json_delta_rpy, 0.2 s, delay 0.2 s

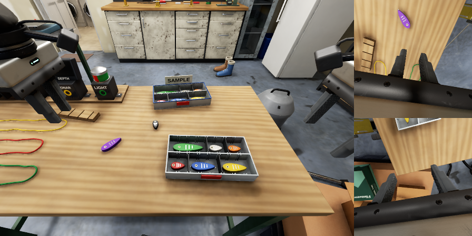R 325 -252 1012, 1 1 -100, 100 8 1, 70. L 320 280 1021, 0 0 -100, -100 -7 0, 27. Base. Head 6 45. Camera 121 9 1225, 71 8 -70, 11 -99 0

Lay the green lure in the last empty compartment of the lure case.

{"right": {"position": {"x": -0.6, "y": -4.2, "z": 1.3}}}
